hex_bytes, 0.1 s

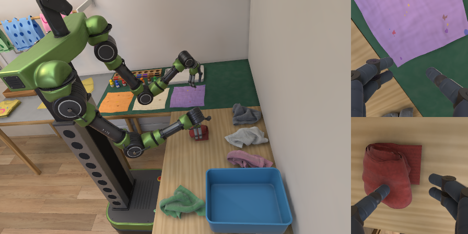R -39 1001 961, -1 99 11, 8 11 -99, 60, tips 0 -39 146, 12 37 147, -12 37 147. L -10 911 1335, 0 100 0, 64 0 77, 49, tips 0 34 145, 12 -32 147, -12 -33 147. Base. Camera 1062, -11 66 74, 99 17 0

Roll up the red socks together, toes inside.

8017F67F079780D8007898008008008008008008008008008008008008008008009AC800800800800800800800800800800800800
